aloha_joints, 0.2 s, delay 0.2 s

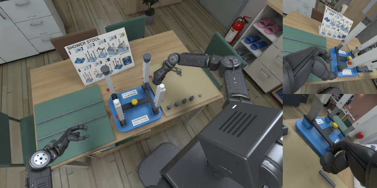R joints 76 59 -96 84 121 -53 -73, 517 -264 839, 3 -1 -100, 16 99 0, 28, tips 13 18 104, 20 60 105, 6 59 105, -8 34 51, -18 33 46. L joints 45 78 -48 99 130 -60 26, 462 276 997, -35 -83 -44, -90 17 39, 36, tips 13 -15 104, 19 -63 106, 5 -64 105, -8 -34 55, -18 -33 50. Torso joints 699. Base. Camera 182 183 1683, 35 -31 -88, -63 -77 2
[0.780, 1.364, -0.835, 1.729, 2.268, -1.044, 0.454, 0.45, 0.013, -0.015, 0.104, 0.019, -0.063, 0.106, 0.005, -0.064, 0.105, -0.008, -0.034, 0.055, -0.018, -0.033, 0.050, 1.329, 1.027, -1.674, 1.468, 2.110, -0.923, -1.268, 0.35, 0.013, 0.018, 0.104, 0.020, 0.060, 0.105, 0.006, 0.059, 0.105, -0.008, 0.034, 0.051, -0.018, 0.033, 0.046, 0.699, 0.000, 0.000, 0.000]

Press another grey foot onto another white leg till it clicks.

[0.784, 1.363, -0.834, 1.728, 2.265, -1.047, 0.459, 0.45, 0.013, -0.014, 0.104, 0.019, -0.063, 0.106, 0.005, -0.064, 0.105, -0.008, -0.034, 0.055, -0.017, -0.033, 0.050, 1.558, 1.183, -1.674, 1.869, 1.968, -0.959, -0.894, 0.17, 0.013, 0.031, 0.101, 0.019, 0.053, 0.104, 0.005, 0.052, 0.103, -0.008, 0.035, 0.049, -0.017, 0.033, 0.045, 0.698, 0.000, 0.000, 0.000]
